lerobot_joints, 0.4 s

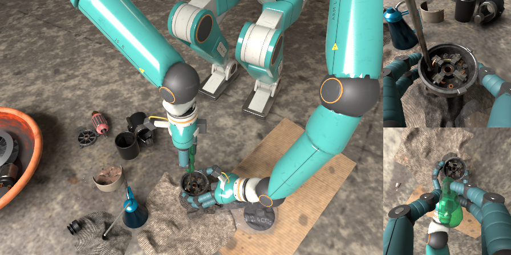R joints 134 18 -114 76 95 -55 -121, 525 95 267, -2 0 -100, -89 -46 1, 13, tips 0 -14 145, 12 13 145, -12 18 146. L joints 86 41 -112 49 -143 -44 -73, 498 93 80, 12 -86 -50, -99 -12 -2, 72, tips 0 46 145, 12 -43 146, -12 -43 146. Torso joints 21. Camera 828 325 846, -51 -36 -78, -54 84 -4
{"right_j1.pos": 133.8, "right_j2.pos": 18.1, "right_j3.pos": -113.7, "right_j4.pos": 75.8, "right_j5.pos": 95.4, "right_j6.pos": -54.5, "right_j7.pos": -121.0, "right_grip.pos": 10, "right_thumb_x.pos": 0.0, "right_thumb_y.pos": -14.5, "right_thumb_z.pos": 144.6, "right_index_x.pos": 11.5, "right_index_y.pos": 12.5, "right_index_z.pos": 145.4, "right_middle_x.pos": -11.5, "right_middle_y.pos": 18.2, "right_middle_z.pos": 146.2, "left_j1.pos": 86.1, "left_j2.pos": 40.8, "left_j3.pos": -112.3, "left_j4.pos": 48.6, "left_j5.pos": -143.2, "left_j6.pos": -44.4, "left_j7.pos": -73.1, "left_grip.pos": 57, "left_thumb_x.pos": 0.0, "left_thumb_y.pos": 46.4, "left_thumb_z.pos": 145.4, "left_index_x.pos": 11.5, "left_index_y.pos": -43.4, "left_index_z.pos": 146.5, "left_middle_x.pos": -11.5, "left_middle_y.pos": -42.9, "left_middle_z.pos": 146.4, "t1.pos": 20.6}

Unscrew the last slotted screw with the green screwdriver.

{"right_j1.pos": 132.9, "right_j2.pos": 17.7, "right_j3.pos": -112.3, "right_j4.pos": 74.9, "right_j5.pos": 94.2, "right_j6.pos": -56.5, "right_j7.pos": -152.7, "right_grip.pos": 0, "right_thumb_x.pos": 0.0, "right_thumb_y.pos": 12.7, "right_thumb_z.pos": 130.3, "right_index_x.pos": 11.5, "right_index_y.pos": -7.3, "right_index_z.pos": 135.6, "right_middle_x.pos": -11.5, "right_middle_y.pos": -9.7, "right_middle_z.pos": 133.2, "left_j1.pos": 88.1, "left_j2.pos": 38.6, "left_j3.pos": -116.5, "left_j4.pos": 43.4, "left_j5.pos": -147.1, "left_j6.pos": -49.2, "left_j7.pos": -69.0, "left_grip.pos": 46, "left_thumb_x.pos": 0.0, "left_thumb_y.pos": 12.1, "left_thumb_z.pos": 137.8, "left_index_x.pos": 11.5, "left_index_y.pos": -14.5, "left_index_z.pos": 141.5, "left_middle_x.pos": -11.5, "left_middle_y.pos": -14.9, "left_middle_z.pos": 141.4, "t1.pos": 19.9}
